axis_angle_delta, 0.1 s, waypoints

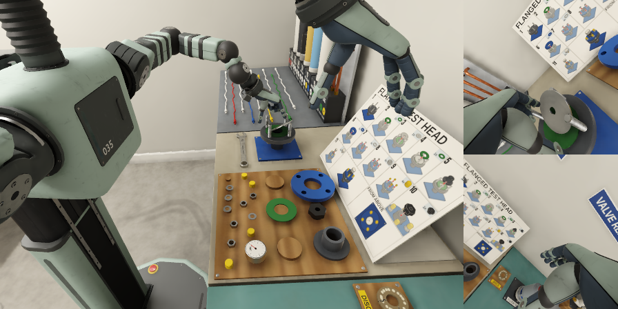R 539 -95 427, 0 0 -100, 100 0 0, 81, tips 13 -10 103, 18 89 104, 3 90 105, -11 90 102. L 455 415 128, 8 -3 -100, -97 -25 -7, 55, tips 13 7 104, 12 -85 105, 6 -37 62, -8 -34 56. Base. Camera 425 -406 573, -12 80 -59, 99 11 -6

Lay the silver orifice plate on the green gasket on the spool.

right position: 0.0 0.0 0.0; rotation: 0.68 -0.73 -0.02 0.1
left position: 0.0 0.0 0.0; rotation: -0.77 -0.64 0.06 0.5; gripper: 6.1; thumb: 0.0 0.4 -0.1; index: 0.1 -0.4 -0.1; middle: 0.0 0.0 0.0; ring: 0.0 0.0 0.0
base: 0.0 0.0 0.0
